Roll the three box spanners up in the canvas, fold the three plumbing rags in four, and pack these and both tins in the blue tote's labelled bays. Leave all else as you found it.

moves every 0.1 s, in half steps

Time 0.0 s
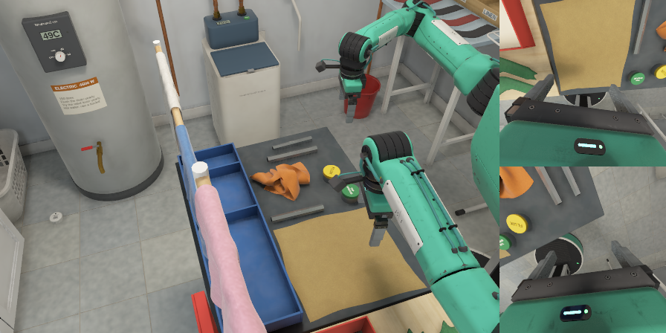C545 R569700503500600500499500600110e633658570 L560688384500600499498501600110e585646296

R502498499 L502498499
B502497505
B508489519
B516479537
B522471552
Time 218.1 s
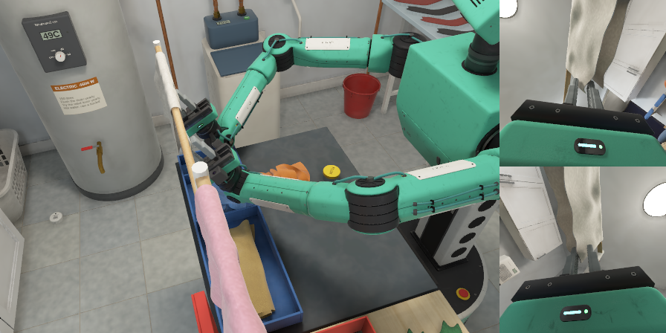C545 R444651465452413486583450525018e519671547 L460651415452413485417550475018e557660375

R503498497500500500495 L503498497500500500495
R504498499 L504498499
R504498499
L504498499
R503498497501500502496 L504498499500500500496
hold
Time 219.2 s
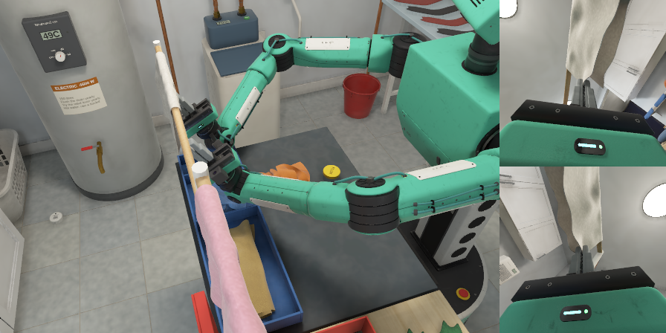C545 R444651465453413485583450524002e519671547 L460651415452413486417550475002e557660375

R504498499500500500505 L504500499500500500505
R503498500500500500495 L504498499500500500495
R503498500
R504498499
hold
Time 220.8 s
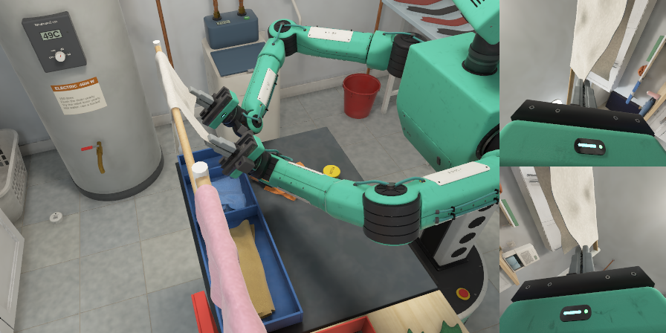C545 R456651468431431479567428520002e524667563 L472652418431430479433572480002e562653364

R553494514510500471500e522476549 L553496514509502470500e519474469
R555492514509500470500e523478548 L557494516509500470500e519476472
R559490516509500470500e525478544 L559492516509500472500e515478480
R562490517507500471500e525476541 L562492517509500472500e515480480
R561490515507500471500e525474537 L562490517510500471500e515480480
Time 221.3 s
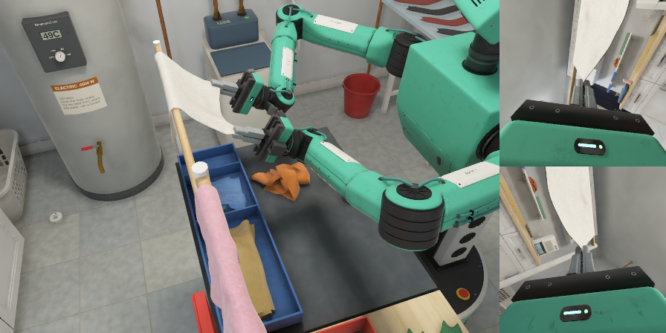C545 R471649473415454474544411513002e531660577 L487650423415454475456589487002e567645357

R561490515509500470500e524474532 L564492515509500470500e513484487
R559490516509500470500e524472530 L561492515507500471500e511482491
R559490516509500470500e521472526 L558490515510500471500e509484492
R557490516509500470500e520470522 L557492513510500471500e509486492
R554490516509502470500e519468518 L556492512509500470500
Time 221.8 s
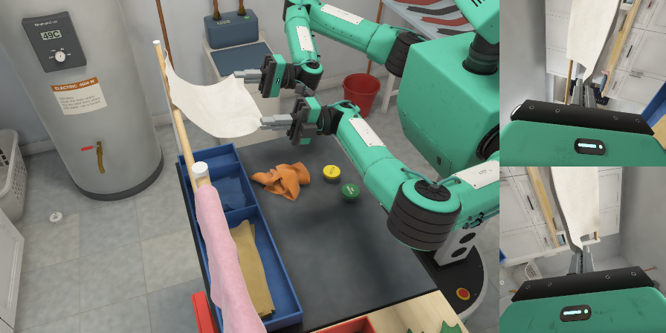C545 R487648478406482471518402505002e538653585 L503649427406481472482598495002e571640354

R555492514509500470500e520470515 L556492512509500470500
R556492512509500470500e517468512 L558492508509500470500
R555492504509500470500e511464501 L558494505509500470500
R552494497509502470500e502460490 L554496497509500470500
R549498491509500470500e500462487 L551498490509500470500
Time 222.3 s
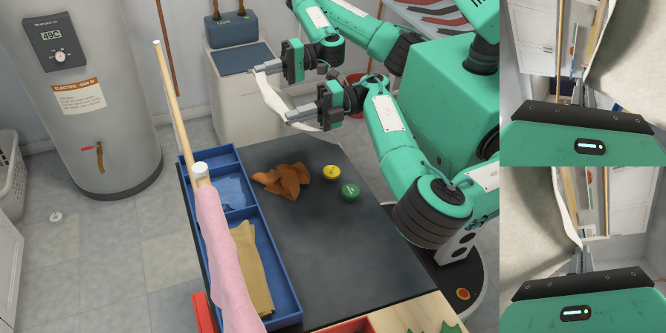C545 R501646479405510471490401497002e542643587 L517647429405511472510599503002e573637353

R548500487509500470500 L547500485509500470500e519482482
R549502484509500470500 L546502481509500470500e528470480
R546500478509500470500 L546502478507500471500e536460474
R544502475509500470500 L545502474509500470500e543460470
R544504472509500470500 L544504472509500470500e546464468
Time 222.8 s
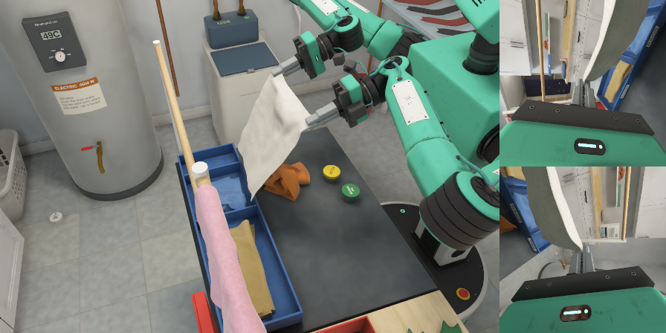C545 R512647475412538473464408489002e540632580 L529648423412539474537592511002e581629346

R545504469509502470500 L545504469510500471500e551468464
R547504462508500475500 L545504461508498475500e561464458
R546504455506500479500 L546504452506498479500e565476453
R544504449505500483500 L544506446505500483500e560502447
R540506445505500483500 L542506443505500483500e556520445
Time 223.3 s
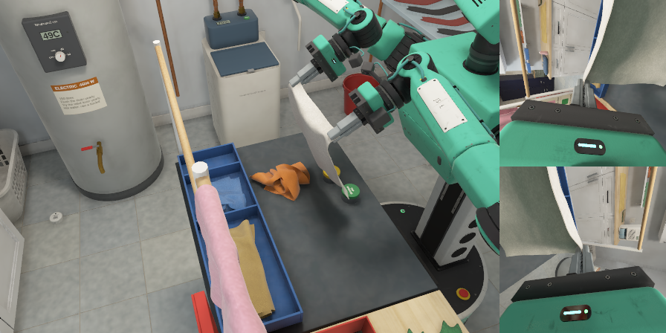C545 R524649463421557477446418483002e536623565 L540650412421557477554582517002e596622335

R539508443506500485500 L539508440505500483500e556526445
R539506443504500486500 L539508443504500486500e558526448
R539506443503500485500 L539506443504500486500
R539508443503500485500 L538508441503500485500
R536508443503500487500 L535508441503500487500
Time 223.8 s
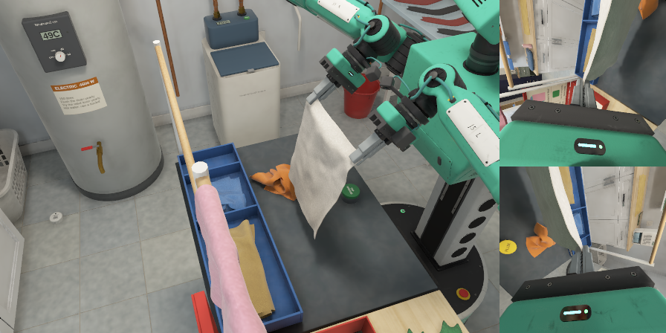C545 R534651448430568479435427480002e532616545 L550653396430568479565573520002e612629321

R533510442504500492500 L533508442502500490500
R532510444501500494500 L532508441502500493500
R529510443501498494500e503488433 L530508442501498494500
R529510443 L529510441
R529510443500500497500 L529510441499500496500
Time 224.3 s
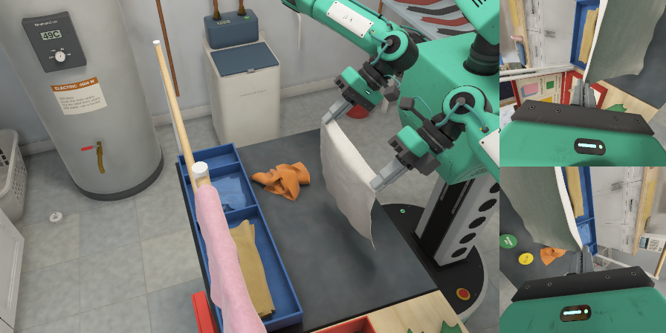C545 R541655432433572480431431479002e532612525 L558655379433572480569570521002e631639311

R529510441501500494500 L529510441501500494500
R527510445 L527508445502500496500
R521508460500500497500 L520506458500500497500
R514504476 L514504476500500497500
L507500492
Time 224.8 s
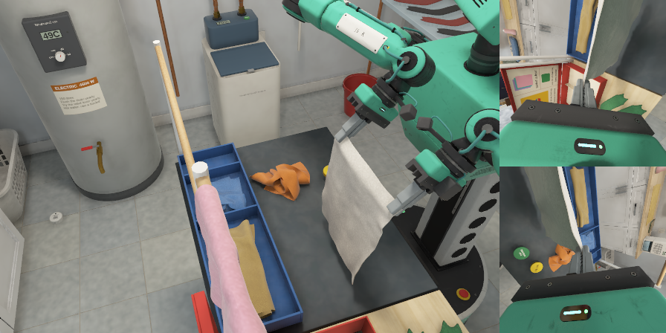C545 R547657420435574481429433478002e534612510 L563658368436574481571567522002e647648307

Le508496501
hold
hold
hold
hold
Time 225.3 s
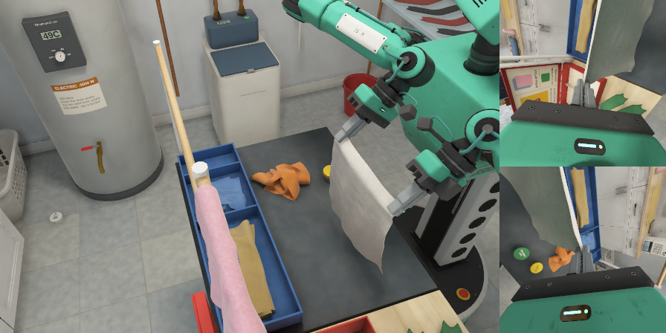C545 R547657420435574481429433478002e534612510 L563658367436574481571567522002e648648307

L501498504
R502498506 L499498506
L499498506
hold
hold
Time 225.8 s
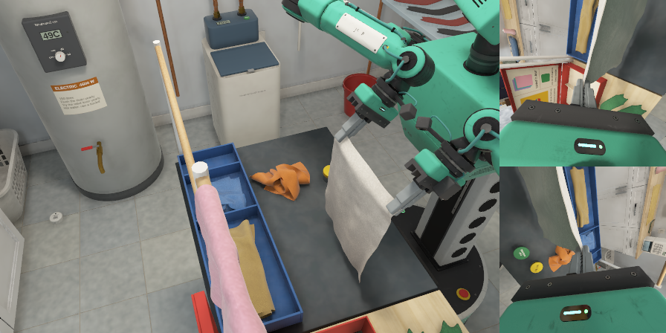C545 R547657421435574481429433478002e534612510 L563658368436574481571567522002e648647307

hold
hold
hold
hold
hold
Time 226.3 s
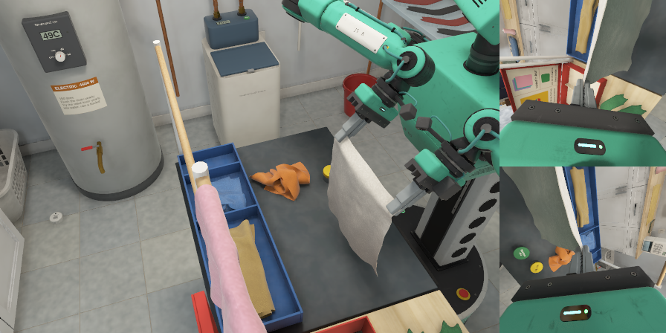C545 R547657421435574481429433478002e534612510 L563658368436574481571567522002e648647307

hold
hold
hold
hold
hold
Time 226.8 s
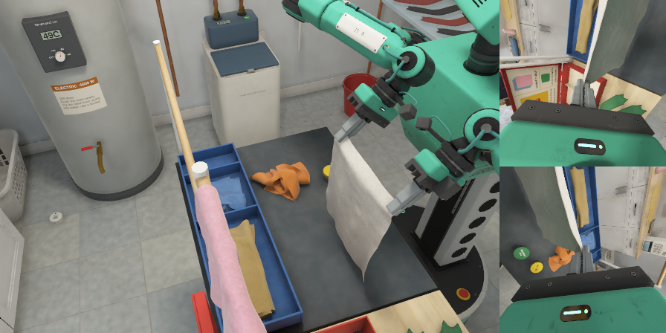C545 R547657421435574481429433478002e534612510 L563658368436574481571567522002e648647307

hold
hold
hold
hold
hold
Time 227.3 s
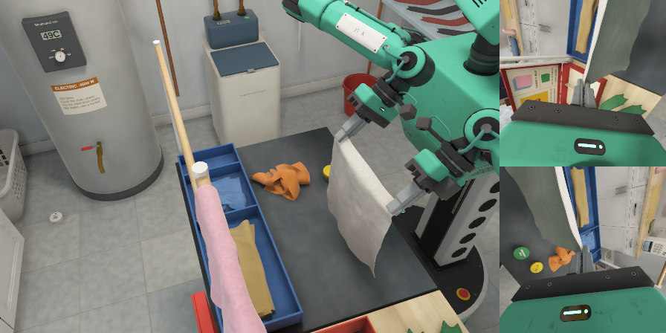C545 R547657421435574481429433478002e534612510 L563658368436574481571567522002e648647307

hold
hold
hold
hold
hold
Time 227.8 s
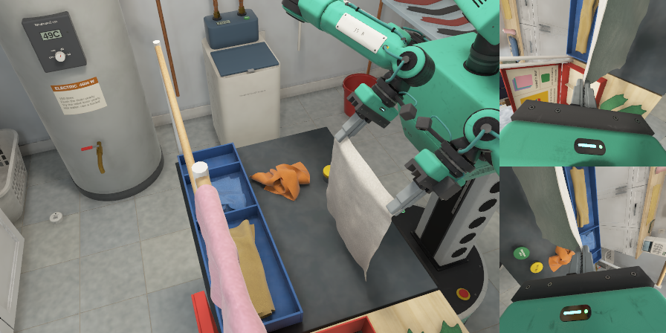C545 R547657421435574481429433478002e534612510 L563658368436574481571567522002e648647307

R503504503 L503504503
R503510503 L503510503
R503522503 L503520503
R503530503 L503530503
R497532503 L498534501
